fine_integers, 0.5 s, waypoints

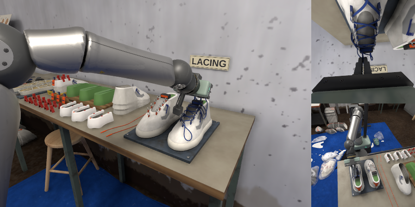R 696 -125 158, 87 0 -50, 0 100 0, 3. Base. Camera 69 -349 374, 77 52 -36, 56 -83 0
69641,-12506,15826,-39,20902,36,346,0,0,0

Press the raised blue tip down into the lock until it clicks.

69771,-12502,14809,-29,20802,49,39,-1,39,0
